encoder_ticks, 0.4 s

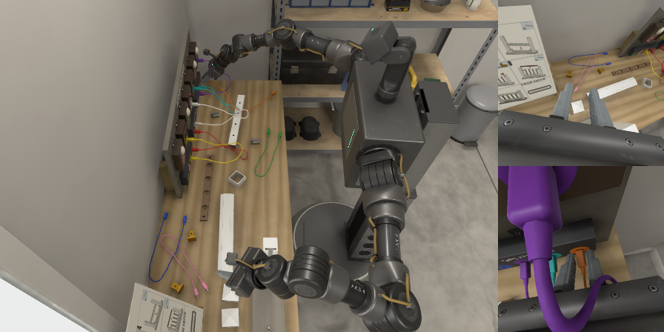R joints 83 44 -120 46 -18 12 -75, 760 -538 861, 66 5 -75, 8 -100 0, 19. L joints 149 87 -116 102 -76 16 -93, 491 544 1176, 64 -30 -71, -42 -91 0, 26. Torso joints 734. Base. Camera 399 877 2101, 5 -58 -81, -100 -9 0
2993,2544,688,2566,1840,2185,1200,19,3738,3039,728,3206,1183,2226,987,26,734,0,0,2048

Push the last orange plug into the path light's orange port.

2992,2542,688,2563,1840,2186,1200,26,3738,3041,729,3207,1181,2226,987,26,734,0,0,2048
